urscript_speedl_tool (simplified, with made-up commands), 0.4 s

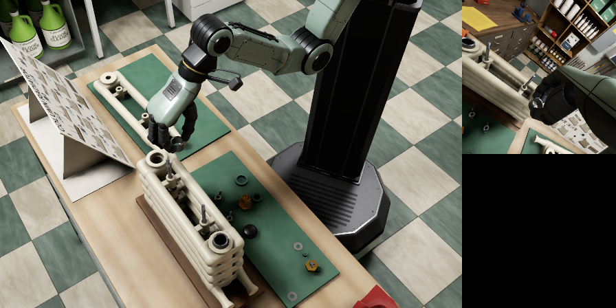R -125 883 721, 0 100 0, -79 0 -61, 22, tips 20 35 148, 31 76 150, 8 76 150, -14 52 68. Base. Camera 1126, 0 79 61, 100 0 0

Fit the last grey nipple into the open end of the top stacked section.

speedl(in_tool([-0.041, 0.110, 0.017, 0.00, 0.00, 0.09]), a=5)
rq_move(239)
set_thumb([0.000, 0.000, 0.000])
set_index([0.000, 0.000, 0.000])
set_middle([0.000, 0.000, 0.000])
set_ring([0.000, 0.000, 0.000])
set_base([0.000, 0.000, 0.000])
